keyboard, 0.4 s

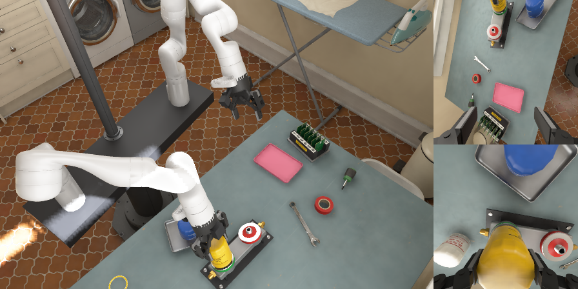R -41 1012 394, 24 94 -24, 58 6 81, 67. L 68 881 785, 27 88 -39, -77 44 46, 85. Camera 1960, -3 80 60, 100 4 0

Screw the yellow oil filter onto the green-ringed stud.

R> i7 e29 l8 x10
